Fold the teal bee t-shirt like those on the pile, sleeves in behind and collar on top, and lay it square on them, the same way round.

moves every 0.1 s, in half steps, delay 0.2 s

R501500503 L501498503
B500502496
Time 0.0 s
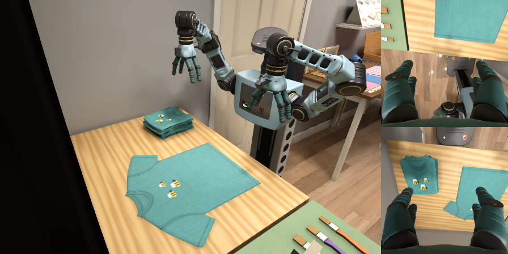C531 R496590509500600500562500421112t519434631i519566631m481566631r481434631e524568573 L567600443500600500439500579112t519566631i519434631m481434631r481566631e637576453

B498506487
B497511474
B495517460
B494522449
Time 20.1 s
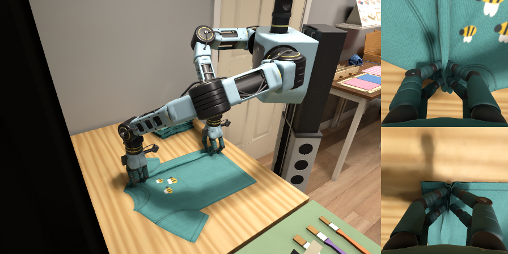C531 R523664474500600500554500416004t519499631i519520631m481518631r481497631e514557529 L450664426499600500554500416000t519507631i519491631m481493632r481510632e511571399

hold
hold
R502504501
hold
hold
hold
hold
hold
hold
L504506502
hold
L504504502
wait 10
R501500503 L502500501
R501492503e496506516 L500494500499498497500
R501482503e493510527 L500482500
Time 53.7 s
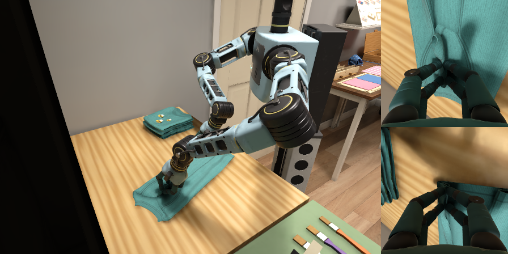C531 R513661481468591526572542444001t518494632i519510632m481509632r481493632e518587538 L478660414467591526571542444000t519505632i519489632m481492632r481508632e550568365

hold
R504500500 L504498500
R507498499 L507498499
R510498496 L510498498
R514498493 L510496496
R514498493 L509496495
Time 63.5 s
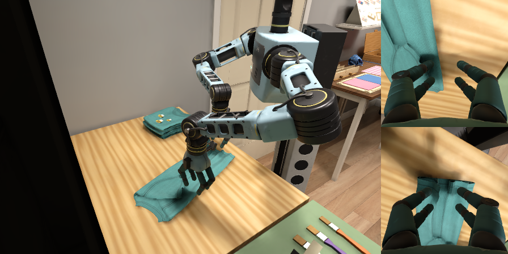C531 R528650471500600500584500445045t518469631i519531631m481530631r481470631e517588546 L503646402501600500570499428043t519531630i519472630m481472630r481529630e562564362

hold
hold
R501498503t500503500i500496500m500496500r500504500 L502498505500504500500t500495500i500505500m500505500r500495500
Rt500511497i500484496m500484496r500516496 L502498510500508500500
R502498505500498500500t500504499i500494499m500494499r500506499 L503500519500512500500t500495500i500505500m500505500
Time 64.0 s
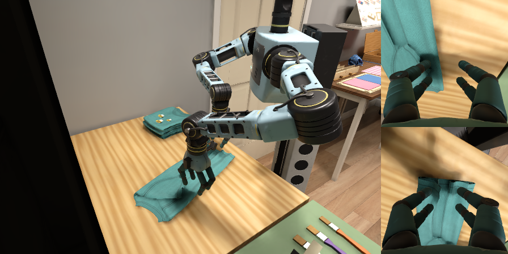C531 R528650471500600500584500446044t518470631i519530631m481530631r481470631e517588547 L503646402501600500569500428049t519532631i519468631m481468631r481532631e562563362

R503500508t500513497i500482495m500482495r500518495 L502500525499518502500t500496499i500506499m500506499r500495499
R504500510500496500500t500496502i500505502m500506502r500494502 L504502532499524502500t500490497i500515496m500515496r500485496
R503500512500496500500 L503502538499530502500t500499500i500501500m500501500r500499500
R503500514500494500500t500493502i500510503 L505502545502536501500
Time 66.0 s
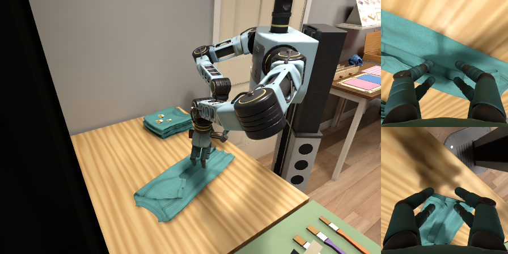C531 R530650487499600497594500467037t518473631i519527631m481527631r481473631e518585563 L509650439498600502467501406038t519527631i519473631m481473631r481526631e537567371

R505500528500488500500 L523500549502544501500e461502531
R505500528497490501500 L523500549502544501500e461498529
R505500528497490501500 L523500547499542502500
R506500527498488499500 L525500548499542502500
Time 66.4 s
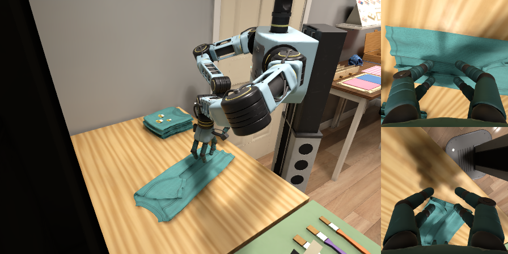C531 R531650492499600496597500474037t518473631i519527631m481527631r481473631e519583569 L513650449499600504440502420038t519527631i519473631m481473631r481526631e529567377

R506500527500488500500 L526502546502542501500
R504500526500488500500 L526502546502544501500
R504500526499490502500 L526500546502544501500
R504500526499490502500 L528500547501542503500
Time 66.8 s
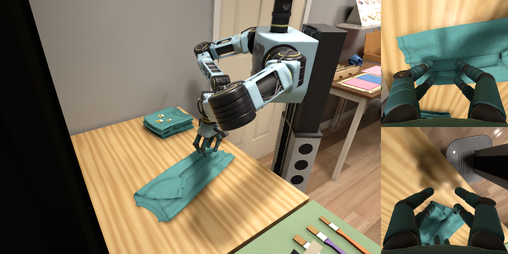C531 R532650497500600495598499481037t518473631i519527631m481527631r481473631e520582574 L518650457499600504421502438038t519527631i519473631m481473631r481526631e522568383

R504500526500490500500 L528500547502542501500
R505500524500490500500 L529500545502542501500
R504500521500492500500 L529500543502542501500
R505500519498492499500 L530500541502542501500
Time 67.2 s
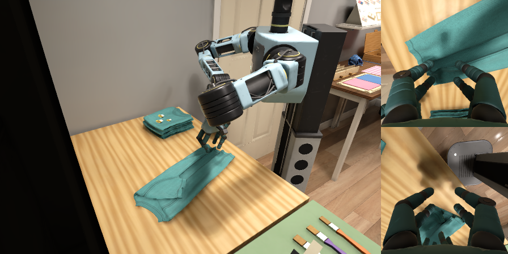C531 R532650501500600495599500487037t518473631i519527631m481527631r481473631e522581577 L522650464499600505409501458038t519527631i519473631m481473631r481526631e517569389

R504500517498494499500 L530500541502542501500
R504500515500494500500 L529500539502540501500
R503500512500494500500 L528500536499536502500e476500546
R502500510 L524500530499530502500e478494541
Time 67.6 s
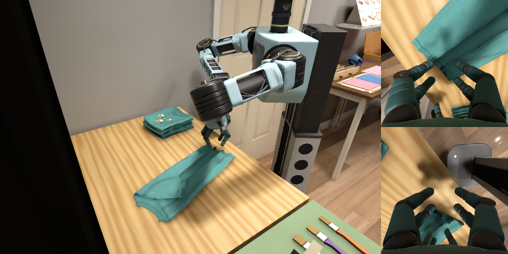C531 R532650504500600494600499491037t518473631i519527631m481527631r481473631e523580581 L527650472500600506401501483038t519527631i519473631m481473631r481526631e513570397

R503500508500496500500 L520498524500526500500e485496535
R504500506 L514498517502518501500
R503500503 L511498511502512501500
R501498503 L507500505
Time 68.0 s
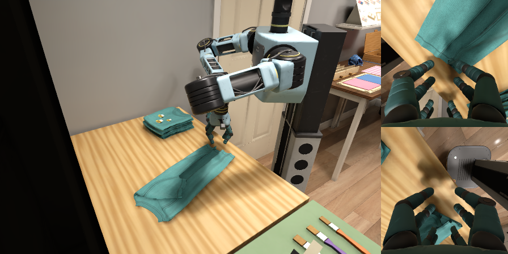C531 R533650506500600494600499494037t518473631i519527631m481527631r481473631e524579583 L530650477500600505400500502038t519527631i519473631m481473631r481526631e509570405

hold
hold
hold
hold
hold
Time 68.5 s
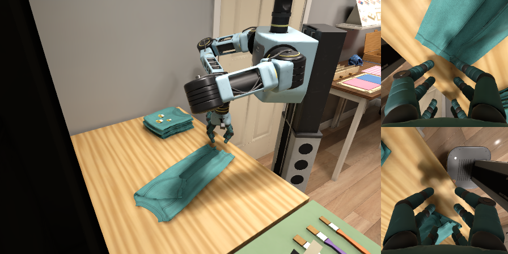C531 R533650507500600494600499494037t518473631i519527631m481527631r481473631e525579584 L531650478500600506400500505038t519527631i519473631m481473631r481526631e508570406

L503500499
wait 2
L501500498 B500499502
B501498509
B503495519
B505492530
B507489540
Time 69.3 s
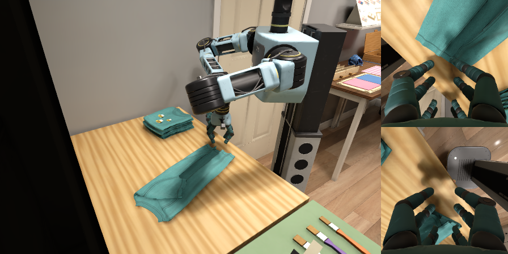C531 R532650506500600494600500497037t518473631i519527631m481527631r481473631e522579583 L531651477500600506400500503038t519527631i519473631m481473631r481526631e510570405

B508487548
R502500501 B509486556
B510484563
B512482569
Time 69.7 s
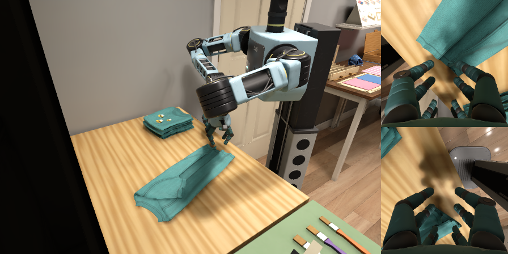C531 R527650503501600494600499509037t518473631i519527631m481527631r481473631e511579579 L530651474499600506400500491038t519527631i519473631m481473631r481526631e516570401

B513481574
B513480578
B513479580
B514479581
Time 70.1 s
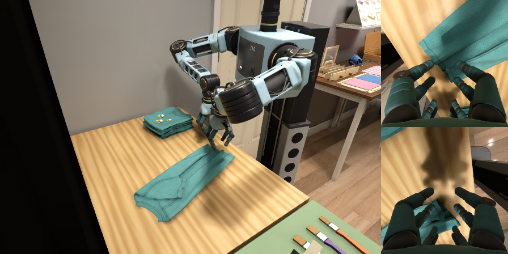C531 R521650497502600495596499530037t518473631i519527631m481527631r481473631e489579568 L529651469498600506405500470038t519527631i519473631m481473631r481526631e531570395

B514480580
B514480579
B513481576
B512482571
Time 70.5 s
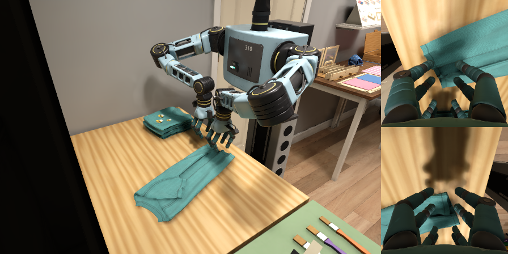C531 R514650487504600495584499554037t518473631i519527631m481527631r481473631e462579544 L530651463497600505416500445038t519527631i519473631m481473631r481526631e554570391

B511483565
B510484559
B508486552
B507489543
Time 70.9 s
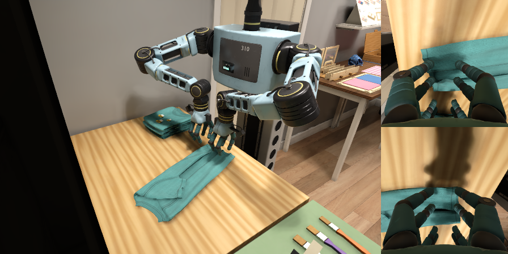C531 R512650479504600496573499568037t518473631i519527631m481527631r481473631e452579529 L532651459496600504427500431038t519527631i519473631m481473631r481526631e566570392

B506492534
B504494524
B502496514
hold
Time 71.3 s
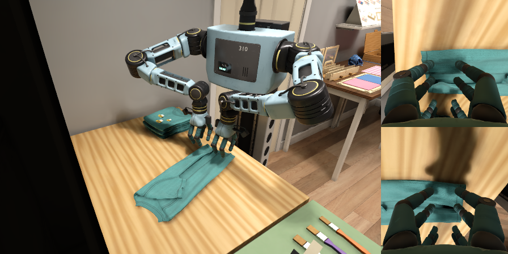C531 R511650474505600497564499577037t518473631i519527631m481527631r481473631e444579513 L533651456495600504437500423038t519527631i519473631m481473631r481526631e577570395

hold
hold
hold
R504500502 L504500502
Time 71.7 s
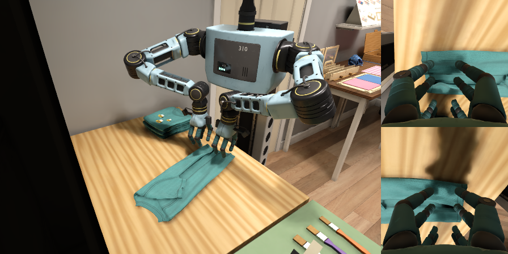C531 R511650474505600497563499578037t518473631i519527631m481527631r481473631e443579512 L533651456495600504437500422038t519527631i519473631m481473631r481526631e578570395

R507502505 L507502505
R512506507 L511506509
R516510509 L515510511
R519516510500498500500 L519514512500498500500
R521520513 L521518513
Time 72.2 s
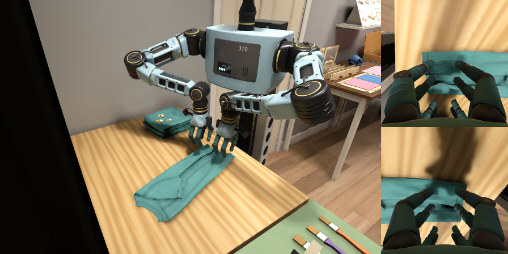C531 R512651474505600497563500578037t518473631i519527631m481527631r481473631e444580511 L534651456495600504437500422038t519527631i519473631m481473631r481526631e578571395

R519524512498498499500 L519522512
R515526511 L515526511
R509528508 L509530508
R506530507500498500500 L506530507
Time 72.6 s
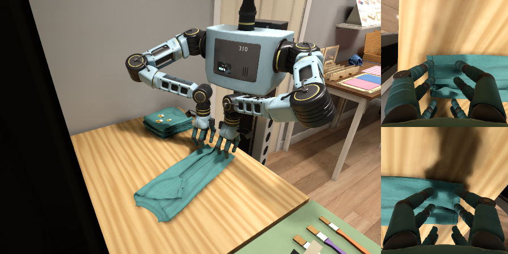C531 R515654476505600497562499578037t518473631i519527631m481527631r481473631e445582510 L537654458495600504438500422038t519527631i519473631m481473631r481526631e578573396

R505528504 L505528504
R503524503 L503524503
R501518503 L501518503
R501514503 L501512503
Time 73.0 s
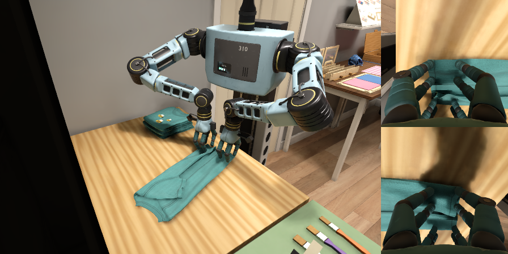C531 R516659477505600496562500579037t518473631i519527631m481527631r481473631e446585510 L538659459495600504438500421038t519527631i519473631m481473631r481526631e578577396

L501506503
hold
hold
hold
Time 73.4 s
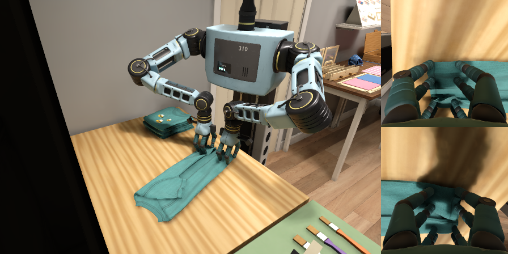C531 R516662477505600497561500579037t518473631i519527631m481527631r481473631e447587510 L538662459495600504438500422038t519527631i519473631m481473631r481526631e577578397

hold
L500500500
R500502500 L500502500
L502504501
R501502503 L501504503
R501502503 L501504503
L499504502
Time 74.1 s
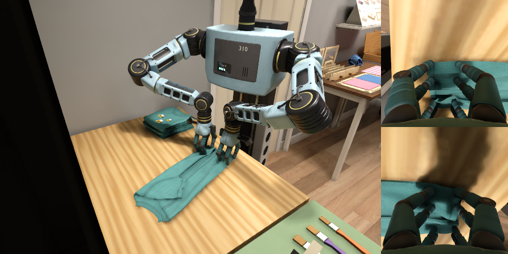C531 R516663477505600496561500579037t518473631i519527631m481527631r481473631e447587510 L538663459495600504438500421038t519527631i519473631m481473631r481526631e578579397

R502502501 L501504503
R502502501 L502504501
hold
Lr500501501
Lm500499500
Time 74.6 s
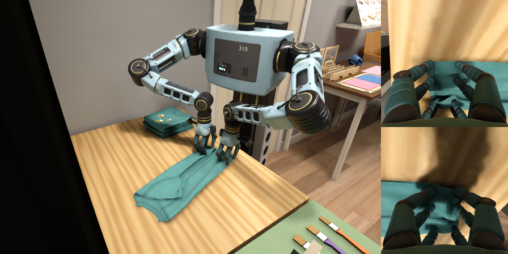C531 R516663477505600496561500579037t518473631i519527631m481527631r481473631e447587510 L538663459495600504438500422038t518527631i519473631m481473631r481527631e577579397

Rm500501500
Rt500499499
Lr500501500
hold
R502502501t500504500i500495500m500495500r500505500 Lt500495500i500505500m500504500r500495500
hold
Ri500495500m500495500r500505500 L499504502i500505500m500505500r500495500
R499504502t500504501i500495500m500495500r500505500 Lt500495500i500505500m500504500r500495500
Rt500504501i500495500m500495500r500505500 Lt500495500i500505500m500504500r500495500
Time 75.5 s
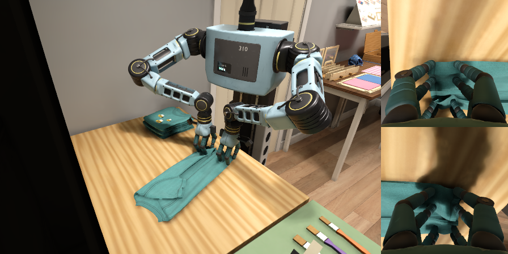C531 R516663477505600496561500579030t518476631i519522631m481523631r481477631e447587510 L538663459495600504438500422030t519523631i519477631m481476631r481523631e577579397

Rt500504500i500495500m500495500r500505500 L502502501i500505500m500504500r500495500
Rt500505500i500495500m500495500r500505500 L502504501t500495500i500505500m500504500r500495500
Rt500505500i500495500m500495500r500506500 Lt500495500i500505500m500504500r500495500
Rt500505500i500495500m500495500r500506500 Li500505500m500504500r500495500
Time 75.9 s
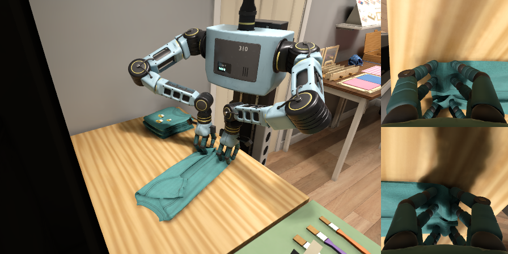C531 R516663477505600496561500579021t518480631i519517631m481518631r481481631e447587510 L538663459495600504438500422020t518518631i519482631m481480631r481518631e577579397

Rt500505500i500495500m500495500r500506500 Lt500495500i500505500m500499500r500495500
Rt500505500i500495500m500495500r500506500 Lt500495500i500505500r500495500
Rt500505500i500495500m500494500r500506500 L502502501i500505500r500494500
Ri500495500m500494500r500506500 Lt500495500i500505500r500494500
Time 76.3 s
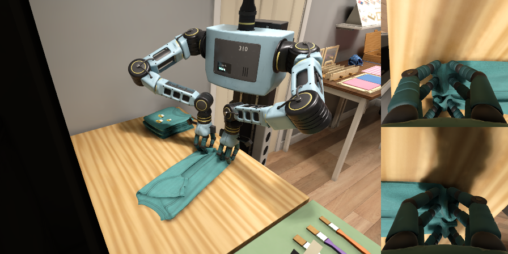C531 R516663477505600496561500579012t518485631i519513631m481514631r481486632e447587510 L538663459495600504438500422011t518514631i519486631m481481631r481514631e577579397

Rt500504500i500495499m500494499r500507499 Lt500495500i500506500r500494500
Rt500504500i500494500m500493499r500507499 L503504503t500495500i500506500r500494500
Rt500505500m500493499r500507499 Lt500495500i500506500r500494500
Rt500501500i500494500m500498499r500502499 Lt500498499i500507499r500494499
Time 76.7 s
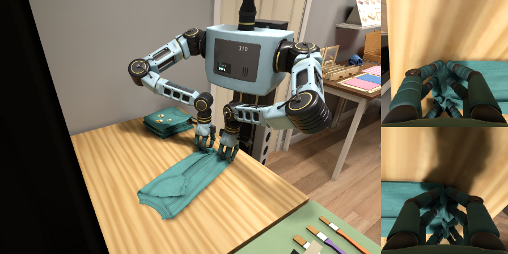C531 R516663477505600496561500579003t518489631i519508631m481511632r481490632e447587510 L538663459495600504438500421002t518509631i519491632m481480630r481509632e577579397

R501504503i500492499 L502504501t500499499i500502498r500493499
Rt500507497i500489495m500488495r500512495 Lt500493497i500511495m500507499r500491496
R502504501t500516493i500477486m500475487r500526487 Lt500483492i500524486m500521492r500478487
Rt500525486i500466474m500464476r500536476 Lt500475486i500535476m500533483r500469476
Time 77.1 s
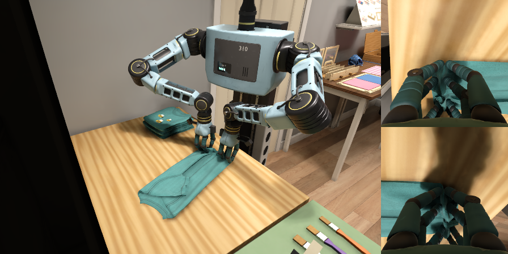C531 R516663477505600496561500579002t518488632i519506633m481510632r481490632e447587510 L538663459495600504438500421001t518509631i519492632m481480631r481504632e577579397

Rt500527485i500464472m500462473r500538473 Lt500474484i500538472m500534480r500467474
R501502503t500526485 Lm500533481
hold
R501504503
hold
hold
hold
hold
hold
L502504501
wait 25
R502502501 L502502501
R500500500500502500500 L500498500
R498494499 L498494499
R497490497 L497490497
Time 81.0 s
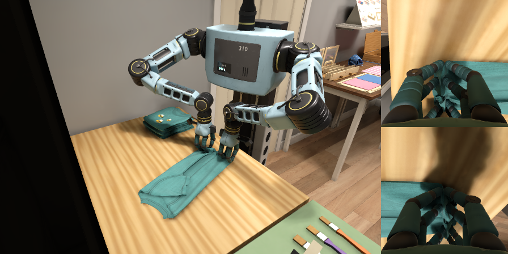C531 R516663477505600496561500579001t518489631i519506632m481509632r481491632e447587510 L538663459495600504438500421000t518508631i519492632m481483630r481503630e577579397

R496484494 L497484497501500498500
R496478494502500501500 L496478494
R494474493 L494474493
R491470490503500499500 L491470490503500499500
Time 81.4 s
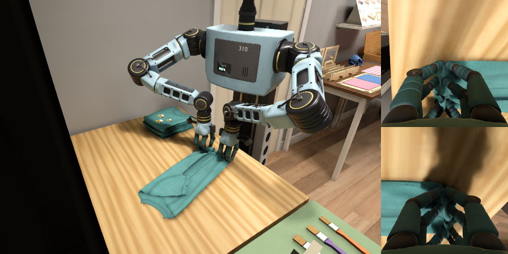C531 R515661476505600496562500578001t518489631i519506632m481508632r481491632e447586510 L538661459496600504438501421000t518508631i519492632m481483630r481502630e578577397

R488466486 L488466486
R486462483 L487462484503500499500
R484458480501500498500 L483458480501500498500
R482458477503498497500 L482458477502500496500
